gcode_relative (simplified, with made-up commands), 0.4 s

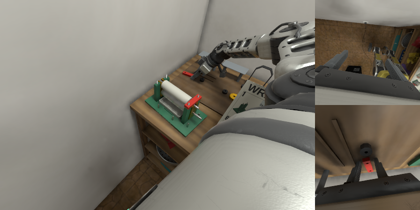R 439 -606 844, 48 15 -87, -31 95 0, 38. L 263 307 1149, 0 0 -100, 0 -100 0, 110. Base. Head -40 51. Camera 98 -49 1341, 48 -40 -78, -64 -77 0

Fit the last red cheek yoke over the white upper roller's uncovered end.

T1 G91 G1 X0.0 Y0.1 Z0.9 A0.0 B0.0 C0.0 S12.0
